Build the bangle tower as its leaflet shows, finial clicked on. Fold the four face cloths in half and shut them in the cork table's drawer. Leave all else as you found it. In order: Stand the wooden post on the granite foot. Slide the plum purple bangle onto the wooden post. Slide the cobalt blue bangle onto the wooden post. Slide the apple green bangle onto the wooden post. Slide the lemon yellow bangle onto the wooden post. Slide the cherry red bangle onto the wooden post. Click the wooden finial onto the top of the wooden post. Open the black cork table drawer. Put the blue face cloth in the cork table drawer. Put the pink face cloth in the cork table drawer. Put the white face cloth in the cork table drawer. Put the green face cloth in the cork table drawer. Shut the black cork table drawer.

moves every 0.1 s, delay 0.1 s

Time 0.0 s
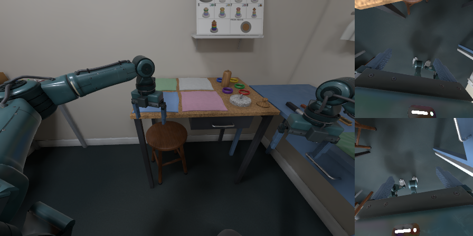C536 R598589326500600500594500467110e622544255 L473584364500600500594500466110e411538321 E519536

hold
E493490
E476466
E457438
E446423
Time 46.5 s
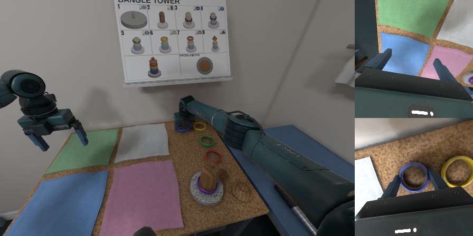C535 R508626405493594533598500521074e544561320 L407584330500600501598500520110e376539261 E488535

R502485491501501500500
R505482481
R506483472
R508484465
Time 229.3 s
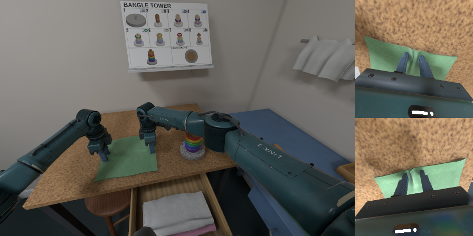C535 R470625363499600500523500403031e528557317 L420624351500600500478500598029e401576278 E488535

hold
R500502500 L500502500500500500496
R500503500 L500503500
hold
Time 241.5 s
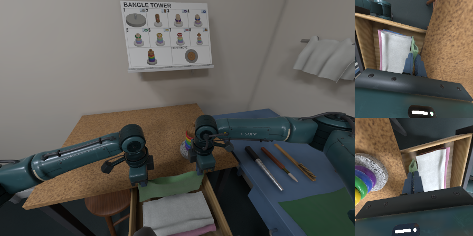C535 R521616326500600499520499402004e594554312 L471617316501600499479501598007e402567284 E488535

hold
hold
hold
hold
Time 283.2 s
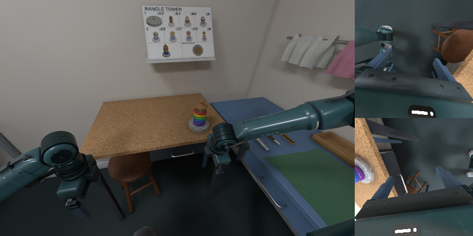C535 R539617344508593536518534408110e600533308 L433612303499600500480500598108e380576253 E488535

done
